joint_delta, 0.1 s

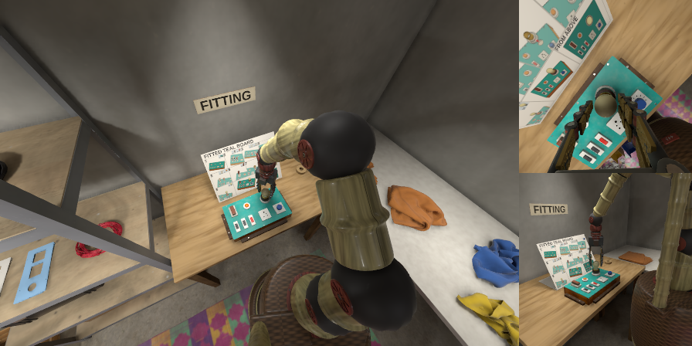R joints -14 6 37 100 0 36 -137, 505 119 133, 0 0 -100, -48 -88 0, 53. Torso joints 267. Base. Camera 47 186 914, 59 -5 -80, -8 -100 0

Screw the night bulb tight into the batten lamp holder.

R500500499500499501346500 B500500500
